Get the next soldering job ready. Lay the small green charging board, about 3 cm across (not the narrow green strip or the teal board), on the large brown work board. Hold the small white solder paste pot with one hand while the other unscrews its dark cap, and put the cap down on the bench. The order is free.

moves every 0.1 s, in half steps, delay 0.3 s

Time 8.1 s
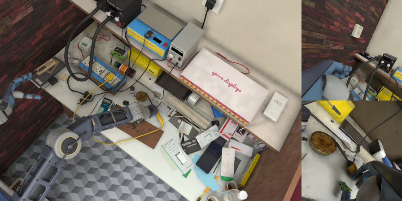C564 R529811371500600500582500558016t514519590i514559591m505537562r492534555e446737310 L414725360584532544547501411080t513510603i518411604m503411605r489410602e348661267

R498502496
R500506496502502499500
R500506496
R499508498
R499508498
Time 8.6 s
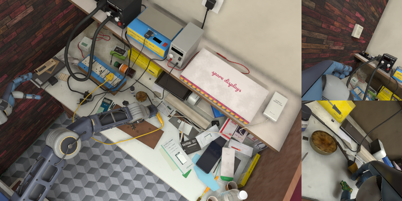C564 R528811370500600500582500557016t514519590i514559591m505537562r492534555e445737311 L414725360584532544547501411080t513510603i518411604m503411605r489410602e348661268

R499508498
R499506498
R499508498
R499508498
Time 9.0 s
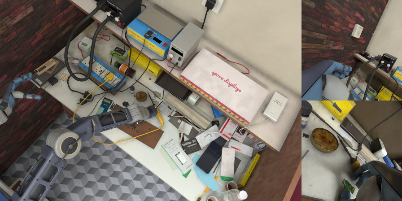C564 R529813370500600500582500557016t514519590i514559591m505537562r492534555e445738311 L414725360584532544546501411080t513510603i518411604m503411605r489410602e348661268

R499498498
Ri500501501
R499498498
Ri499502501
hold
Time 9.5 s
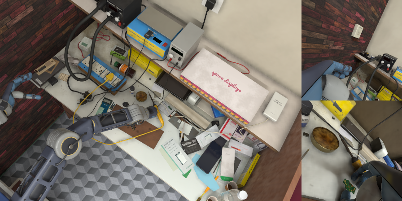C564 R529814370500600500582500557016t514519590i514559591m505537562r492534555e446739311 L414725360584532544546501411080t513510603i518411604m503411605r489410602e348661268

hold
R499502498
R499510498
R499514498
R498512496499502503500
R498510496t501505500i500496501
hold
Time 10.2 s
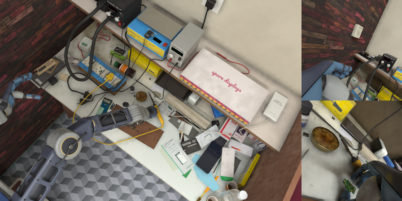C564 R529814370501600501582499557016t514519590i514559591m505537562r492534555e446739311 L414725360584532544546501411080t513510603i518411604m503411605r489410602e348661268

hold
Ri500496501
Rt500503500i500496501
Rt500501501i500496501
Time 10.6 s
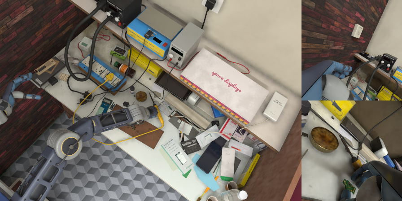C564 R529814370500600501583500556014t514521590i514558591m505537562r492534555e446739311 L414725360584532544546501411080t513510603i518411604m503411605r489410602e348661268

R496510497t500497500i501496501
Ri501496501
R495512496i500496501
Ri500496501
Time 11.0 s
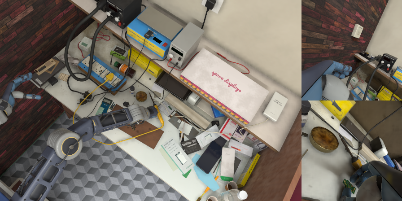C564 R529814370500600501583500556008t514524590i515552591m505537562r492534555e446739310 L414725360584532544546501411080t513510603i518411604m503411605r489410602e348661268

Ri500496501
R495512496t500500501i500500501
Rt500504499i500499499m500500498r500500498
Rt500505499i500498499m500500497
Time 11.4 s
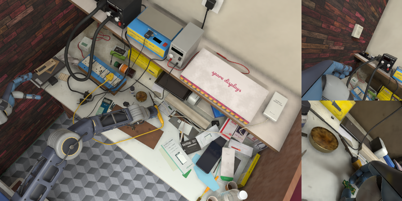C564 R529814371500600501583500556008t514522590i515548591m505537562r492534555e446739310 L414725360584532544546501411080t513510603i518411604m503411605r489410602e348661268

Rr500500497
Ri501495499m500500497
Rm500500497r500500498
hold
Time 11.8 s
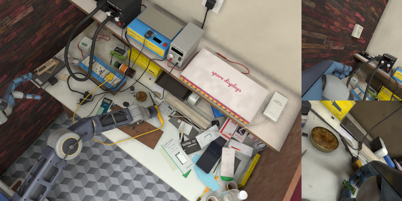C564 R529814370500600501583500556007t514523590i515549591m505537561r492534554e446739311 L414725360584532544546501411080t513510603i518411604m503411605r489410602e348661268

Rm500500497r500500498
R496508497
R496496497m500500498r500500498
R496484493m500500498r500501498
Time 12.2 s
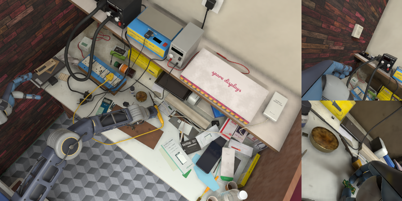C564 R529814370500600501583500556007t514524590i516549591m505537557r492534552e446739310 L414725360584532544546501411080t513510603i518411604m503411605r489410602e348661268

R493476486r500501498
R487472471m500501498r500501498
R481476449499500498500t500504498i501493497
R474484437r500501499
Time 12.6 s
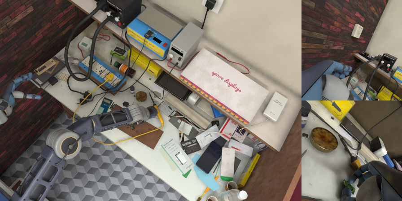C564 R528812369499600500583500556007t515524591i516549592m505537554r492534549e446738310 L414725360584532544546501411080t513510603i518411604m503411605r489410602e348661268

R474502441
R482512455498500501500
R490510476
hold
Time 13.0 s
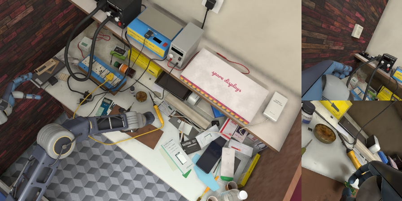C564 R525809360500600500583500556007t515524591i516549592m505538553r492535547e442723308 L414725360584532544546501411080t513510603i518411604m503411605r489410602e348661267

R499498498
hold
hold
R502502499
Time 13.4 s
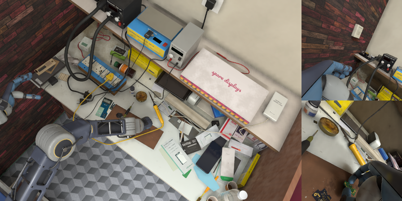C564 R522811354500600499583500556007t515524591i516549593m505538553r492536547e443718306 L414725360584532544547501411080t513510603i518411604m503411605r489410602e348661267

R502506499502502499500
R501506497
R499504498
R499504498
Rt500502499i501496498
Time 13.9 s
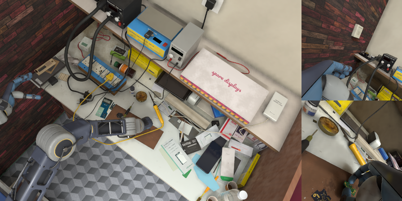C564 R522811355500600499583500556007t515524591i516549593m505538553r492536547e444718306 L414725360584532544546501411080t513510603i518411604m503411605r489410602e348661267

R499500498t500501500i500499500
Rt500498500i500502500
Rt499496500i499504500
Rt499492499i499511499m500500501r500500501
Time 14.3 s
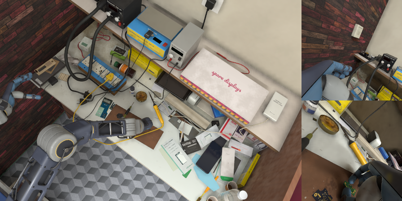C564 R523813354500600500583500555007t515524591i516549593m505538553r492536547e444719306 L414725360584532544546501411080t513510603i518411604m503411605r489410602e348661267

Rt499495499i498511499m500499505r500499504
Rm500498506r500499504
Rt500501500i499503500m500499506r500499505
Rm500500505r500499504
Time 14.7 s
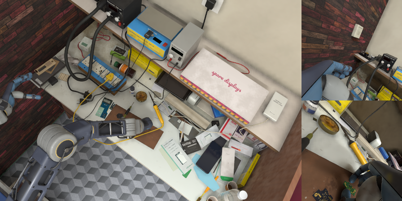C564 R523813354500600500583500555013t514520591i515553592m505538553r492536547e444719306 L414725360584532544546501411080t513510603i518411604m503411605r489410602e348661268

Ri500499500r500499504
hold
Rm500500501
hold
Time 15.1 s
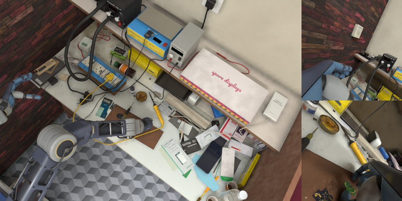C564 R522813354500600500583500555018t514518590i514561592m505536560r492534553e444719306 L414725360584532544546501411080t513510603i518411604m503411605r489410602e348661268

R497490499
R496470502504502500500
R496458505509504500500
R494466505513508500500
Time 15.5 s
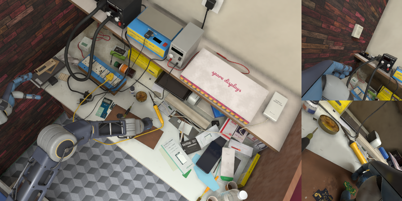C564 R522813354500600500583500555017t514519590i514560592m505536562r492533555e444719306 L414725360584532544546501411080t513510603i518411604m503411605r489410602e348661268

R490478507517510498500e510470479
R488482508518510500500e519470472
R489486505516510501500e547468451
R488486508516510501500e572468430
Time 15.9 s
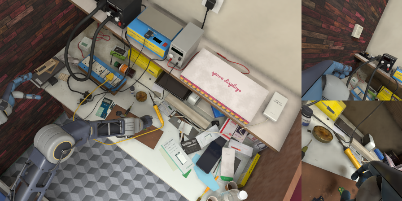C564 R521806356501600508586496551017t514519590i514560592m505536562r492533555e444713303 L414725360584532544546501411080t513510603i518411604m503411605r489410602e348661268

R487480514521512501500e574478429
R487478518525514501500e556492447
R485480523525514501500e539500462
R481484525527516504500e533508472
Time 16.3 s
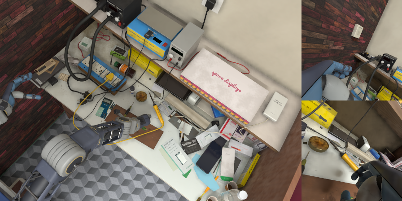C564 R519803358501598519589490544017t514519590i514560592m505536562r492533555e454706293 L414725360584532544546501411080t513510603i518411604m503411605r489410602e348661267

R478486540538522508500
R473484557547528512500
R469486563551530517500
R470490565551530517500
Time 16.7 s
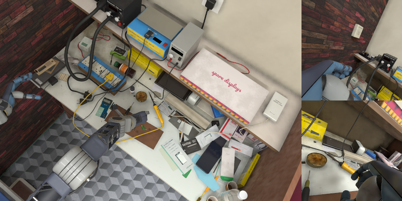C564 R516799365504592540594484528017t514519590i514560592m505536562r492533555e463706283 L414725360584532544546501411080t513510603i518411604m503411605r489410602e348661268

R472492564548528516500
R472492559544524516500
R476492546535520511500
R483494533526516507500
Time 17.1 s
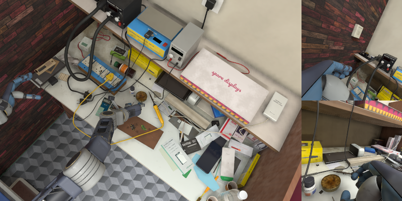C564 R510796378506574567599488504017t514519590i514560592m505536562r492533555e469714283 L414725360584532544546501411080t513510603i518411604m503411605r489410602e348661267

R490496516513508504500
R496498505
hold
hold
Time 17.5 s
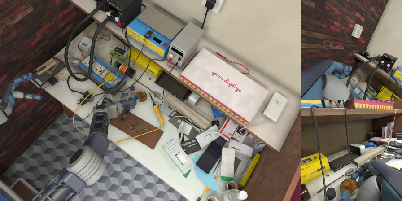C564 R505794390512554584599500486017t514519590i514560592m505536562r492533555e469723288 L414725360584532544546501411080t513510603i518411604m503411605r489410602e348661267

hold
hold
hold
R499500498
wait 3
Rt500499501i500501502m500500501
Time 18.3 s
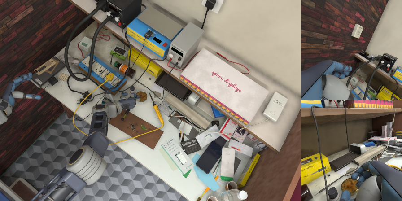C564 R505794390512553584599500486017t514519590i514560592m505536562r492533555e469723289 L414725360584532544547501411080t513510603i518411604m503411605r489410602e348661267

Rt501494508i500508509m499501512
Rt501484513i502519513m499514531
Rt499475511i503525509m499534539
Rt500477505i505517504m501546529
Rt498486500i505509500
Rt499494499i503503500m501524502
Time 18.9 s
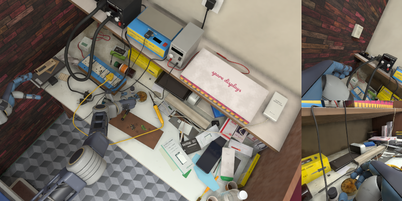C564 R505795390512553584599500486028t514513598i514570601m504537576r492533555e469723289 L414725360584532544546501411080t513510603i518411604m503411605r489410602e348661267

hold
hold
hold
R501500502502496499500t500509501i500495501m500494500
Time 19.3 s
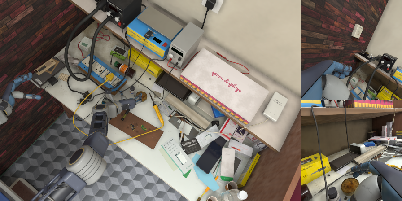C564 R505795390512553584599500486081t513491603i519588605m505581605r492533555e469723289 L414725360584532544546501411080t513510603i518411604m503411605r489410602e348661267

R503502505502490499500t500517501i500488501m500488500
R505504504500488500500i500487501m500488500
R505502504500488500500t500512500i501489500m500488500
R505502504500488500500t500513500i501490500m500488500
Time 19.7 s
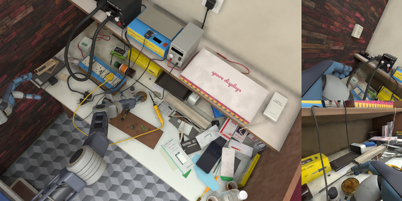C564 R505795391511553584599500487081t513491604i519587605m505588605r492533555e469724289 L414725360584532544546501411080t513510603i518411604m503411605r489410602e348661267

R505502504500488500500t500507500i500490500m500488500
R505504506500488500500t500507500i500490500m500490500
R504504507502488499500t500504500i500495500m500495500
R504502507502488499500t500499500i500499500m500499500
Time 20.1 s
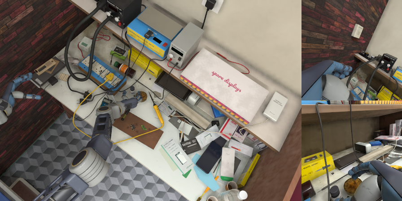C564 R506796392504553585600500496050t513509604i520572606m505572605r492533555e471725287 L414725360584532544546501411080t513510603i518411604m503411605r489410602e348661267

R505502504500490500500t500505499i500497499m500497499r500500499
R505502504500490500500t500501500i500498500m500499500r500501500
R504504507500488500500t500503500i500497500m500498500
R504506507500488500500t500499500i499500500m500501500r500500501
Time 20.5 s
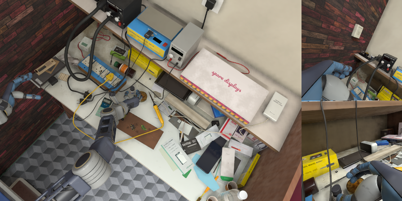C564 R507797394497553585600500504035t513516604i520564606m505563605r492533555e473728286 L414725360584532544546501411080t513510603i518411604m503411605r489410602e348661267

R504504507500490500500i500500499m500500501
R501506511501494502500t500499500i500501500m500501500
R499508512502496499500
R497508513
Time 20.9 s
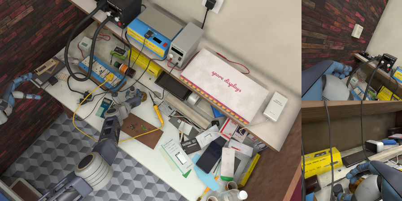C564 R508799396489553584599500513031t513518604i520561606m505561605r492534555e475731285 L414725360584532544546501411080t513510603i518411604m503411605r489410602e348661267

R495506512500500500500
R495506512m500499500
R497506513
R497508513
